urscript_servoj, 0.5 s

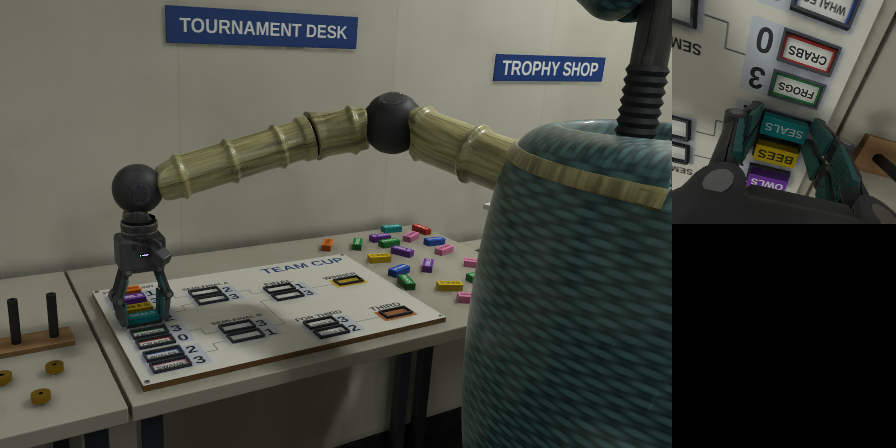R joints 101 -2 70 72 108 74 81, 776 255 24, 0 0 -100, 19 98 0, 62. Torso joints 548. Base. Camera -266 729 545, 71 -64 -29, -66 -75 5
servoj([1.7692, -0.0325, 1.2189, 1.2617, 1.8790, 1.2963, 1.4069])
rq_move(113)
set_torso([0.548])
set_base([0.000, 0.000, 0.0000])

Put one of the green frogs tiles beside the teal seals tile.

servoj([1.8026, -0.0065, 1.2371, 1.2922, 1.8953, 1.3194, 1.3874])
set_base([0.000, 0.000, 0.0002])
